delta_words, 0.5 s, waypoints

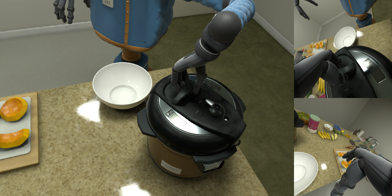R -220 452 785, 0 100 0, -47 0 -88, 96, tips 17 -13 122, 29 106 124, 6 107 125, -18 107 121. L 158 519 492, 20 93 -30, 80 -33 -49, 0, tips 16 -33 122, 24 -51 123, 6 -49 123, -14 -59 120. Camera 824, 4 76 65, 100 -5 0

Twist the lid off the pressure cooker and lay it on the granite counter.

R right 0 L right 5 down 2 near 5 tipnear 10 cw 2 tipright 14 close 1t507472489i499512494m500506497r500505498
